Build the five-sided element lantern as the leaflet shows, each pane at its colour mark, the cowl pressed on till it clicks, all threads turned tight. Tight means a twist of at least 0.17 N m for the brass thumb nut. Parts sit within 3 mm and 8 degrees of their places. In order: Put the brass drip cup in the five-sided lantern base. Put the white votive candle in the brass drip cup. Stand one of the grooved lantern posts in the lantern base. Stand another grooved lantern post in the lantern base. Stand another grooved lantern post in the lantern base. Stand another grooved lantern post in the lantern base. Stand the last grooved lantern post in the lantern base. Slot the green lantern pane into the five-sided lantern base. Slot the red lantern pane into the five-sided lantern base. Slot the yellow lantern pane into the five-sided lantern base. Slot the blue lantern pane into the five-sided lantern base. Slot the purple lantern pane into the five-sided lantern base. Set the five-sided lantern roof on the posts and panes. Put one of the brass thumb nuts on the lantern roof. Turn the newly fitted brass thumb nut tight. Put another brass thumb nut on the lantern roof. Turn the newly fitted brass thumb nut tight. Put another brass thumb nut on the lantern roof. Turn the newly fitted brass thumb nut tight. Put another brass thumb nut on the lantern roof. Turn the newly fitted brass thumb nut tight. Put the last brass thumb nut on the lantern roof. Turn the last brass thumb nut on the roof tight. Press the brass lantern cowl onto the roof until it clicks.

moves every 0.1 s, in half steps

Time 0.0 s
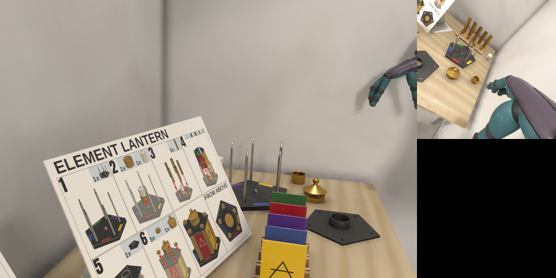C515 R635545521500600500404500527096t515488623i521606624m504606625r487607622l472604602e668442446

hold
R500506500
R500520500e500518502
R500536500e500536500
R500548498e500550498
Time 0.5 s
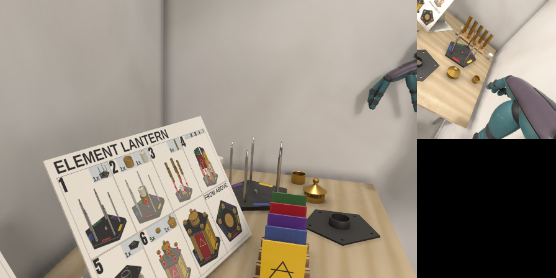C515 R635548521500600500404500528096t515488623i521606624m504606625r487607622l472604602e667444447

R502548498e501552496
R502538498e501542496
hold
R500506500
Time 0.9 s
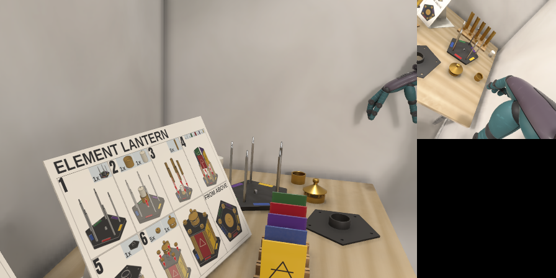C515 R635555521500600500404500527096t515488623i521606624m504606625r487607622l472604602e668452446

hold
hold
B502501500
B510506502
B522514506
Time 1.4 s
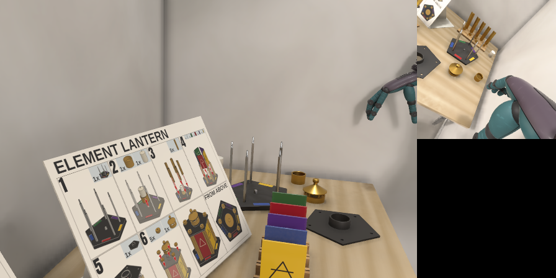C515 R634555521500600500404500527096t515488623i521606624m504606625r487607622l472604602e666452446

B535522510
B543527511
B546529512
B544527511
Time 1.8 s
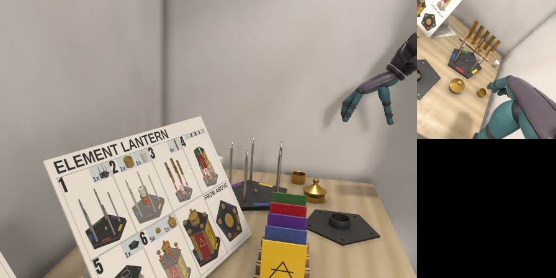C515 R610555513500600500403500524096t515488623i521606624m504606625r487607622l472604602e646452440

B536523509
B524515506
B511507503
hold
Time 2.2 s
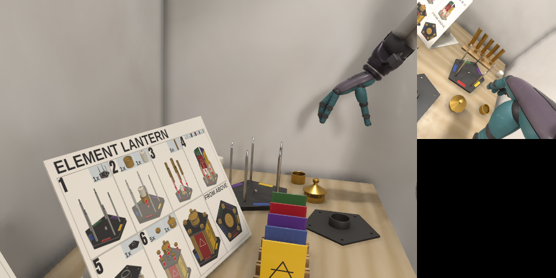C515 R595555508500600500402500522096t515488623i521606624m504606625r487607622l472604602e633452435

hold
hold
hold
hold
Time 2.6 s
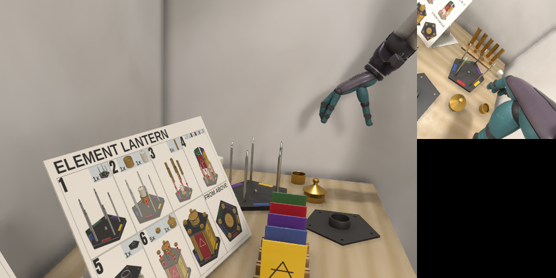C515 R596555508500600500403500522096t515488623i521606624m504606625r487607622l472604602e633452435

hold
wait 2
Ri501500500r500494501l500499500
Ri502500500m501500500r500467498l502482507
Rm502500500r502439474l505451500
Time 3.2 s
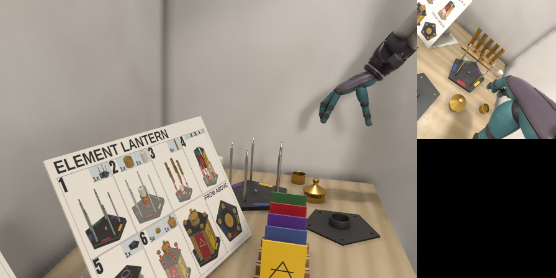C515 R596555508500600500403500522096t515488623i522605624m504606625r487594623l472599605e633452435

Ri502500500m502500500r502447453l507439474
Rr504472453l505458452
Rl503486463
Rr500499492l500500482
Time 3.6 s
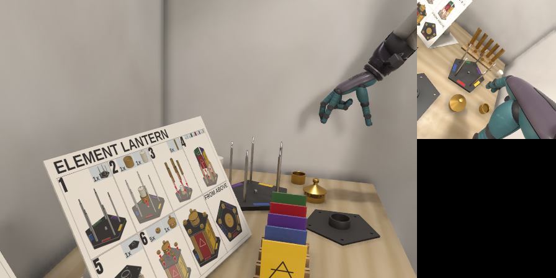C515 R596555508500600500403500522096t515488623i524605624m506606625r490540571l478538565e633452435

Rr500500498l500501496
R495510507r500500498l500501497
R484532526500502500500r500500498
R468558550r500500498
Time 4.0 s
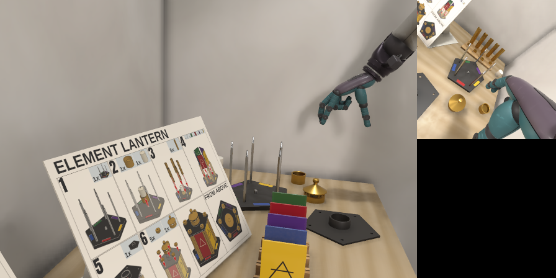C515 R596556509500600500403500522096t515488623i524605624m506606625r490539569l478539560e632452438

R454582570500504500500r500500498l501500500
R446596583
R441604588502504500500r500501499
R443604588502506500500
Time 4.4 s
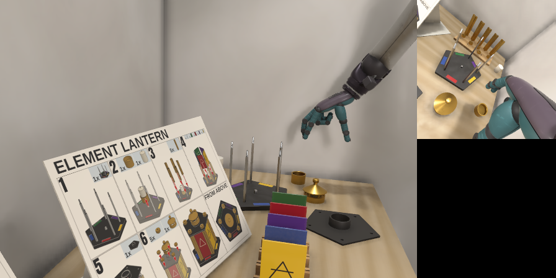C515 R587572523500600499403500524096t515488623i524605624m506606625r490540566l479539560e628459459

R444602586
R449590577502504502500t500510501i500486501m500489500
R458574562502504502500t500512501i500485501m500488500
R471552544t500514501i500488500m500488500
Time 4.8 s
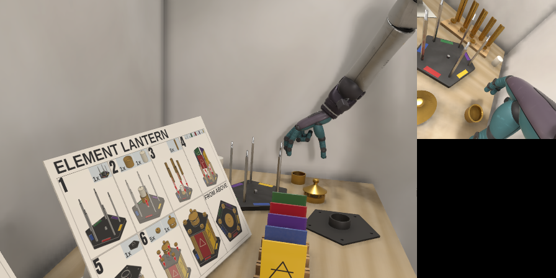C515 R578587535500600499404500527089t515494624i524596626m506600625r490540566l479539560e623470478

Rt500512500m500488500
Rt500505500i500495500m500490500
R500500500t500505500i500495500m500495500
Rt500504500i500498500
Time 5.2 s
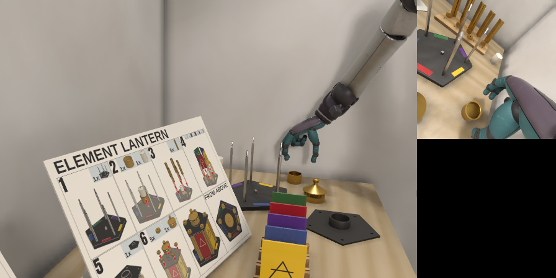C515 R575592540500600500404500528064t515506624i524586625m506585625r490540566l479539560e623474482

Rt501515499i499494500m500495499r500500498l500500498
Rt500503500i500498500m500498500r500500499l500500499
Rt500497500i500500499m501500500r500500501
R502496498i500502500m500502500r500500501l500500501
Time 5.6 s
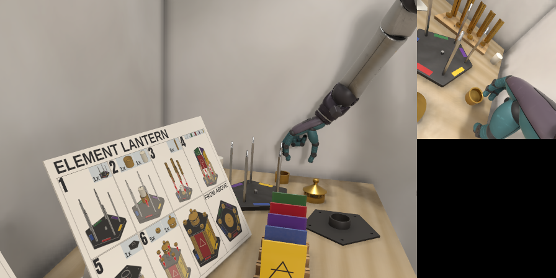C515 R575593540500600500404500528055t515513624i524583625m506583625r490540566l479539559e623474482

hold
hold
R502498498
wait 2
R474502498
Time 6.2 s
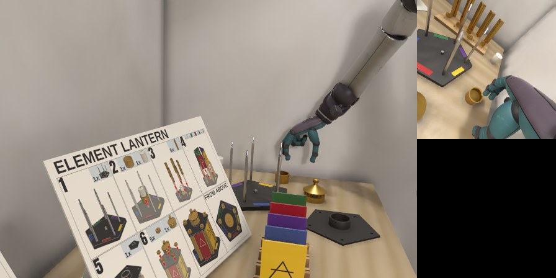C515 R576592540500600500404500528060t515509624i524584625m506584625r490540566l479539560e623474482

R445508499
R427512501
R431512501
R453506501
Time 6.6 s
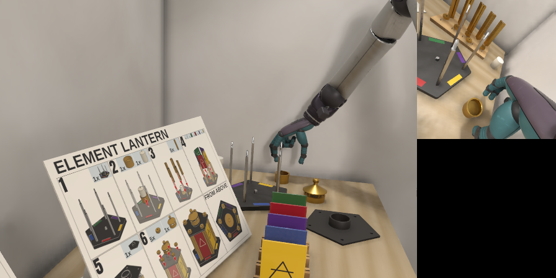C515 R565594540500600500404500528060t515509624i523584625m506584625r490540566l479539560e618476484

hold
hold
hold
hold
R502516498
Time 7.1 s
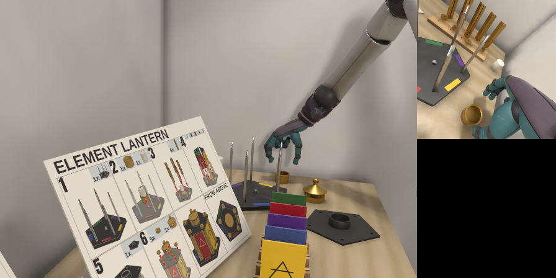C515 R562595540500600500404500528060t515509624i523584625m506584625r490540566l479539560e616477484

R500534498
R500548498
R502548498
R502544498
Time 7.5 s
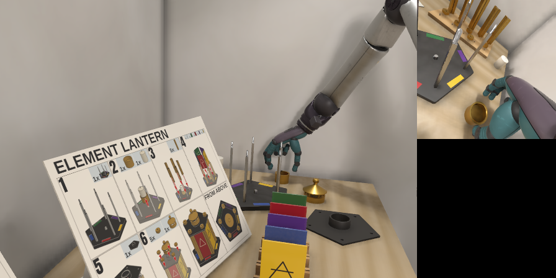C515 R562602540500600500404500528060t515509624i523584625m506584625r490540566l479539560e617481488

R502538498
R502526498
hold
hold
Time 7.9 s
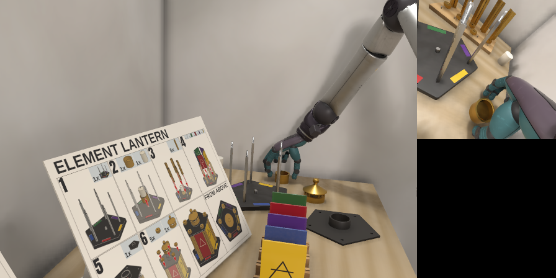C515 R563607540500600500404500528060t515509624i523584625m506584625r490540566l479539560e618484491

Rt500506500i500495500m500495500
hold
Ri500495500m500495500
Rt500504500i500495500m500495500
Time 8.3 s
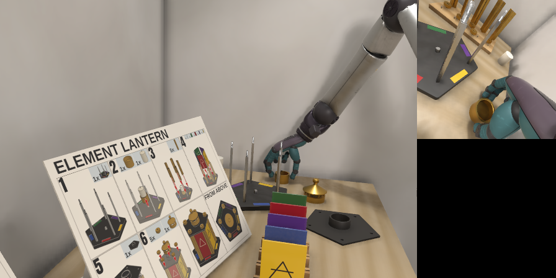C515 R562607540500600500404500528050t515515624i523579625m506579625r490540566l479539560e618485491

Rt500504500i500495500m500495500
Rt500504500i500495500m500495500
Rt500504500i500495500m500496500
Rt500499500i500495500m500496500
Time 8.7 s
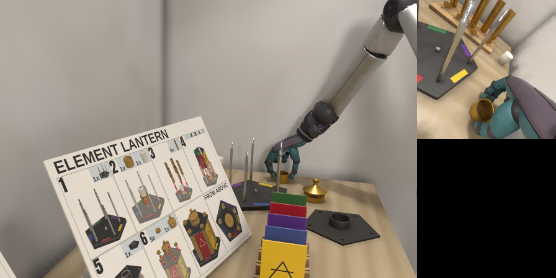C515 R563607540500600500404500528041t515518625i524574626m506574625r490540566l479539560e618485491

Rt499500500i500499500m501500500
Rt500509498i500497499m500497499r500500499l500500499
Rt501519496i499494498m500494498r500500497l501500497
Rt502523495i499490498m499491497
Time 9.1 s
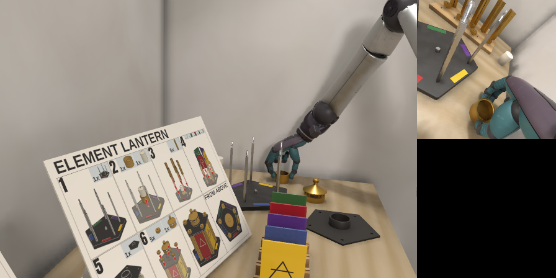C515 R563607540500600500404500528038t515519624i524573625m506573625r490540565l479539558e618485491

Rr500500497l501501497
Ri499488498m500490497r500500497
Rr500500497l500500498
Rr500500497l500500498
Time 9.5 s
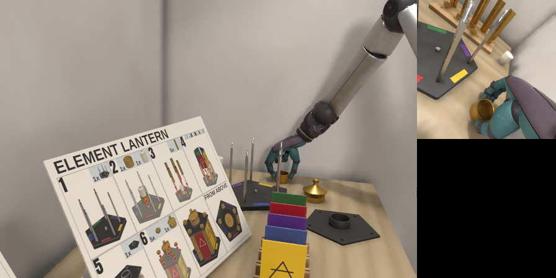C515 R562607540500600500404500528037t515520624i524572625m506572625r490540560l479540554e618485491

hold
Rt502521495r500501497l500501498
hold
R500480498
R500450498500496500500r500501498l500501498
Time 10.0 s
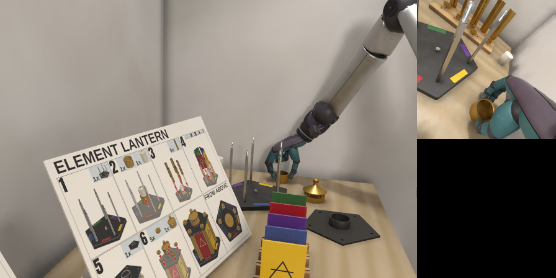C515 R562607540500600500404500528037t515520624i524572625m506572625r490541558l478541552e618484491

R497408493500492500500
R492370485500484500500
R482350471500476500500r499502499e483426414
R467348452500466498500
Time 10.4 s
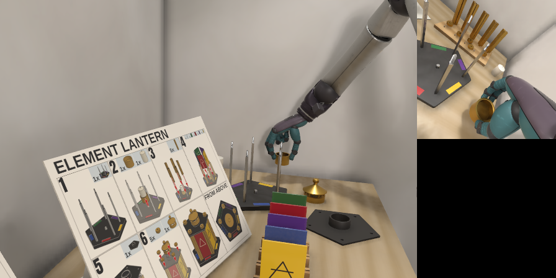C515 R561588538499600500402499520037t515520624i524572625m506572625r490542556l478542551e616474480

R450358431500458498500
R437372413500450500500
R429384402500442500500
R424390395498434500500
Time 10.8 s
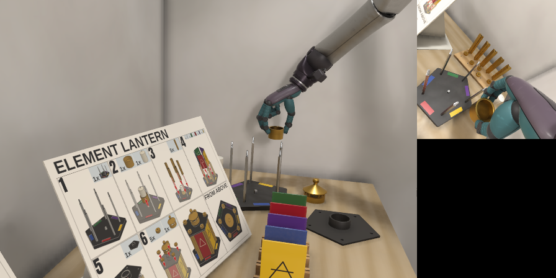C515 R551565525500600501400500492037t515520624i524572625m506572625r490543556l478542551e615465467

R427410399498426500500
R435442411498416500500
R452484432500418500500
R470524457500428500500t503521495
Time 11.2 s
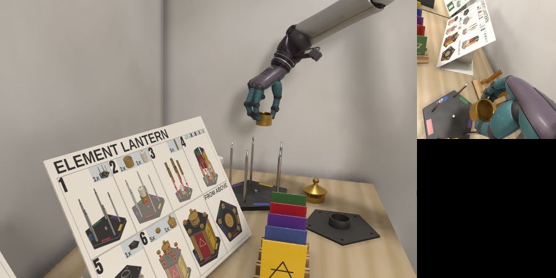C515 R539554510500600501415500448037t515520624i524572625m506572625r490543556l478542551e611465465

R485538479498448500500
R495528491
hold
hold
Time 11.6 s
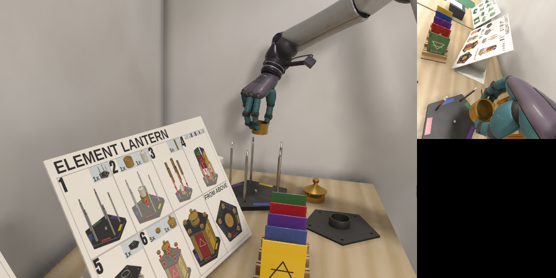C515 R537559507500600500429500430037t516520624i524572625m506572625r490543556l478542551e608469471

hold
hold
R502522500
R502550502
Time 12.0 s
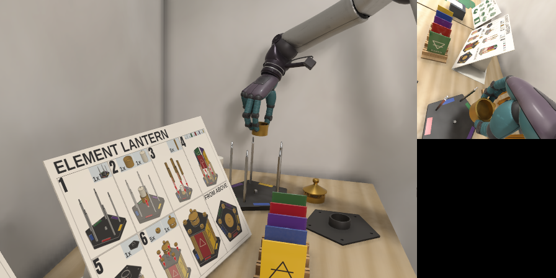C515 R537560507500600500429500430037t516520624i524572625m506572625r490543556l478542551e607469471

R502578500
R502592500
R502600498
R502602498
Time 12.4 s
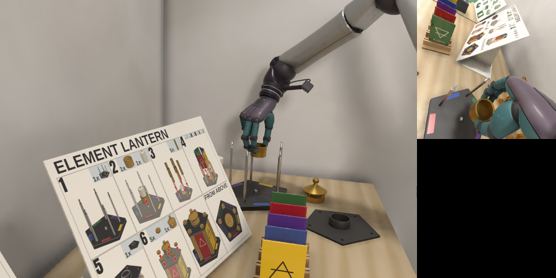C515 R537578507500600499429500430037t516520624i524572626m506572625r490543556l478542551e605475477

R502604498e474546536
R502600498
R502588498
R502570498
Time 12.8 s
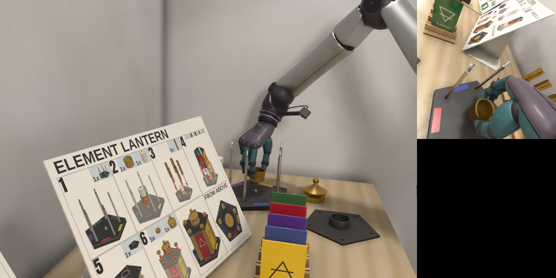C515 R537595507500600499429500430037t516520624i524572626m506572625r490543556l478542551e600483483

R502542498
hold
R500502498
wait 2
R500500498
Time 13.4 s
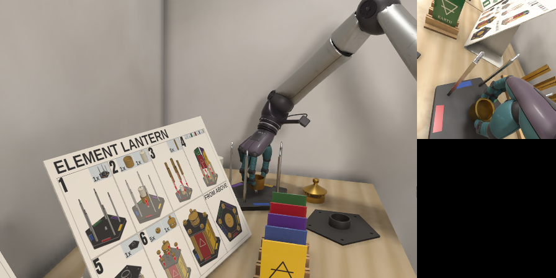C515 R537599507500600500429500430037t516520624i524572626m506572625r490543556l478542551e599486485

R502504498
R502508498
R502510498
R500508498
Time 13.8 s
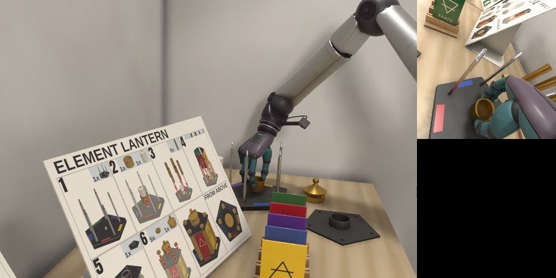C515 R537600507500600500429500430037t516520624i524572626m506572625r490543556l478542551e599487486

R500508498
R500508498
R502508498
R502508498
